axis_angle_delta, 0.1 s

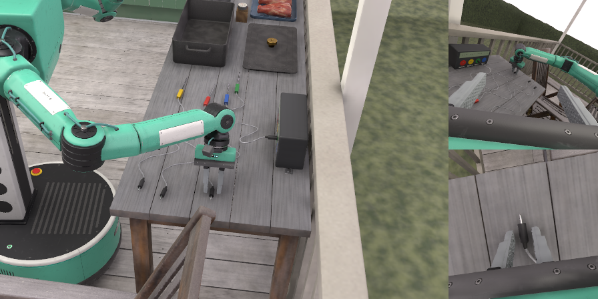R 652 -446 16, -5 -35 -94, -99 12 1, 27. L 453 177 328, 37 -93 -8, -89 -38 25, 110. Base. Camera 598 -1526 1054, 6 77 -64, 100 -3 5

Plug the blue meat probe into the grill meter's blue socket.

right position: 0.0 0.0 0.0; rotation: 0.33 -0.93 -0.14 0.1; gripper: 0.0
left position: 0.0 0.0 0.0; rotation: 0.07 -1.00 -0.04 0.1
